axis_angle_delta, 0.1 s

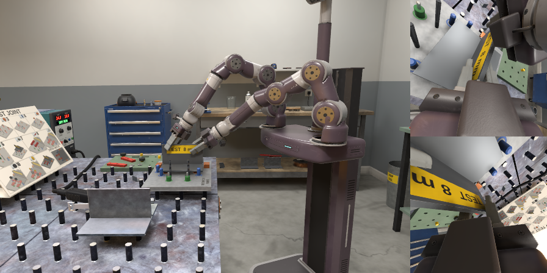R 569 -280 170, 56 -18 -81, 70 63 34, 29. L 467 -242 161, 78 -30 -55, -8 -92 39, 26. Base. Camera 830 1005 481, -32 -93 -19, -94 33 -2

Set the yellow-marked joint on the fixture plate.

right position: -0.3 0.1 0.1; rotation: 0.68 -0.09 -0.73 1.3; gripper: 0.0
left position: 0.0 0.2 -0.9; rotation: -0.31 0.79 0.53 0.9; gripper: 0.0
base: 0.0 0.0 0.0
